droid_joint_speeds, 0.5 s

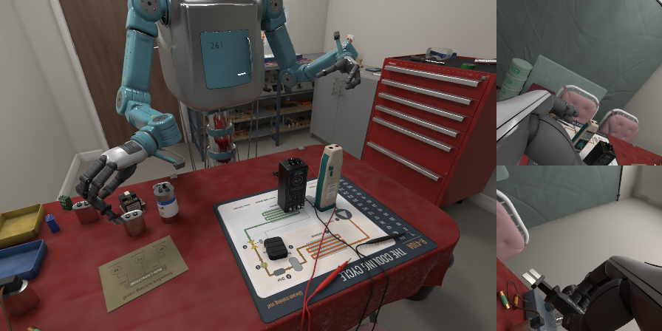R joints 12 24 -8 89 -56 -71 59, 484 -526 181, 9 -75 -66, 61 -48 63, 15, tips 15 30 124, 21 60 125, 4 61 125. L joints 6 22 15 113 80 -69 32, 447 211 312, 3 -95 -31, -100 -5 7, 96, tips 15 12 123, 21 -106 124, 4 -106 125. Torso joints 382. Base. Camera 1019 -480 494, -73 45 -51, 54 84 -3

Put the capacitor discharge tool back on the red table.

[0.04, -0.11, 0.33, -0.08, 0.11, -0.23, 0.23, 1.00, 0.000, 0.000, 0.000, 0.000, 0.000, 0.000, 0.000, 0.000, 0.000, 0.00, 0.00, 0.00, 0.00, 0.00, 0.00, 0.00, 0.00, 0.000, 0.000, 0.000, 0.000, 0.000, 0.000, 0.000, 0.000, 0.000, 0.000, 0.000, 0.000, 0.000]
